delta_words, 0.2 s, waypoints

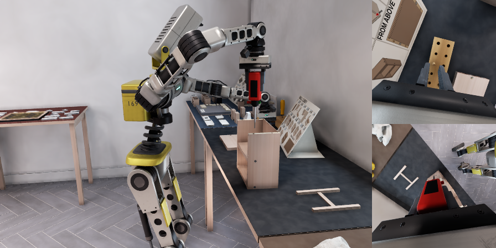R 257 193 1249, 1 100 -1, -91 1 41, 42. L 440 545 1800, 3 96 -29, -99 0 -10, 22. Base. Camera 1432, -1 25 97, 100 3 0

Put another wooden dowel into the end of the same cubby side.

R up 1 close 10 L down 13 B500500500
